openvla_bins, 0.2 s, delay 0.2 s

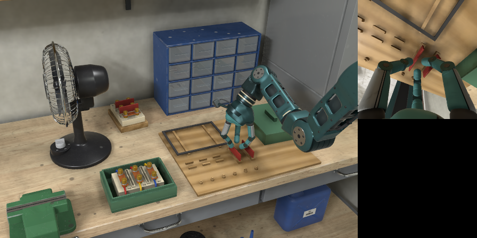R 195 80 1331, -2 85 53, 93 -19 33, 22, tips 0 -20 152, 17 10 152, -17 10 152. Base. Camera 833, 2 -85 -53

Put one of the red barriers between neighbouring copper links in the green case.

128 134 132 128 128 128 39 128 128 128 128 128 128 128 128 128 128 128 128
